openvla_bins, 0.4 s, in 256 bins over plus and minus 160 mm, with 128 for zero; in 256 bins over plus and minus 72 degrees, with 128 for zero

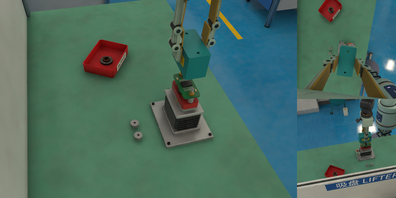R 108 -128 751, -4 67 74, 96 -17 21, 57. Base. Camera 732, 3 -68 -73

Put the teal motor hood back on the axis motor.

129 145 136 128 128 128 69 128 128 128
